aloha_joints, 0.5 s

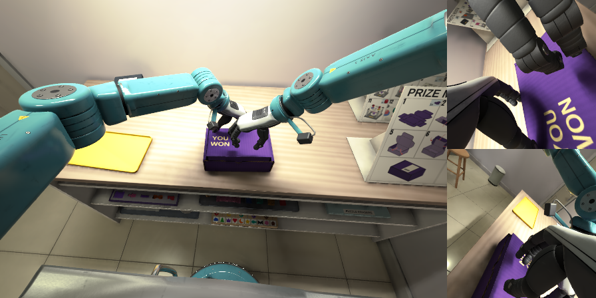R joints 124 15 -146 97 10 17 88, 481 -36 134, 1 5 -100, 12 99 5, 40, tips 15 19 125, 22 74 125, 4 74 125. L joints 83 15 -92 69 72 -49 -11, 592 21 75, 12 20 -97, -43 89 14, 87, tips 11 4 125, 20 -97 126, 4 -99 126. Torso joints 278. Base. Head 5 54. Camera 152 6 563, 58 5 -81, 8 -100 0
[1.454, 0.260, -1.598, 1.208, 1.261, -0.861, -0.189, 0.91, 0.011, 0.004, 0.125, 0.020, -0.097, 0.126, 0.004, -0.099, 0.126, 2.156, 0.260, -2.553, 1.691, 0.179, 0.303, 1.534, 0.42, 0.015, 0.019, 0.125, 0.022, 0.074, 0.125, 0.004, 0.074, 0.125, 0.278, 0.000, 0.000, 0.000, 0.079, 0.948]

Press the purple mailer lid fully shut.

[1.444, 0.268, -1.599, 1.213, 1.258, -0.848, -0.189, 0.88, 0.015, 0.002, 0.126, 0.021, -0.097, 0.126, 0.004, -0.099, 0.126, 2.062, 0.215, -2.564, 1.623, 0.171, 0.278, 1.518, 0.42, 0.015, 0.019, 0.125, 0.022, 0.074, 0.125, 0.004, 0.074, 0.125, 0.278, 0.000, 0.000, 0.000, 0.078, 0.949]
